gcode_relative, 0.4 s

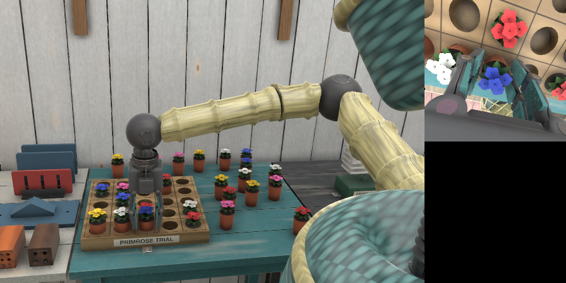R 716 -27 914, 0 -1 -100, -44 -90 0, 46. Base. Camera -78 382 1475, 74 -56 -37, -59 -81 5

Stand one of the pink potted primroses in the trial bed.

G91 G1 X-2.3 Y-7.1 Z48.7
